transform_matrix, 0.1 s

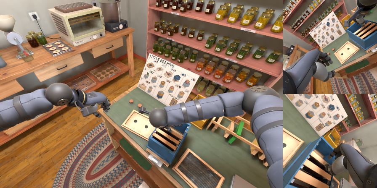R 444 -201 991, -15 -18 -97, 72 -69 2, 9, tips 15 30 124, 15 63 126, 7 45 64, -10 43 57, -22 41 51. L 501 128 1099, 0 0 -100, -71 71 0, 24, tips 15 -27 124, 21 -66 125, 4 -66 125, -12 -67 122, -28 -68 109. Base. Camera 130 -10 1586, 69 -8 -72, -12 -99 0
right matrix: 0.679 0.719 -0.149 0.444 0.695 -0.695 -0.184 -0.201 -0.235 0.021 -0.972 0.991; gripper: 0.009; thumb: 0.015 0.030 0.124; index: 0.015 0.063 0.126; middle: 0.007 0.045 0.064; ring: -0.010 0.043 0.057; little: -0.022 0.041 0.051
left matrix: -0.706 -0.708 0.001 0.501 -0.708 0.706 0.000 0.128 -0.001 -0.001 -1.000 1.099; gripper: 0.024; thumb: 0.015 -0.027 0.124; index: 0.021 -0.066 0.125; middle: 0.004 -0.066 0.125; ring: -0.012 -0.067 0.122; little: -0.028 -0.068 0.109
base: 0.000 0.000 0.000

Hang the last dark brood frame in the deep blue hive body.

right matrix: 0.680 0.717 -0.150 0.444 0.693 -0.696 -0.187 -0.201 -0.238 0.024 -0.971 1.004; thumb: 0.015 0.030 0.125; index: 0.014 0.064 0.125; middle: 0.007 0.044 0.072; ring: -0.010 0.041 0.063; little: -0.021 0.039 0.056
left gripper: 0.023; thumb: 0.015 -0.028 0.124
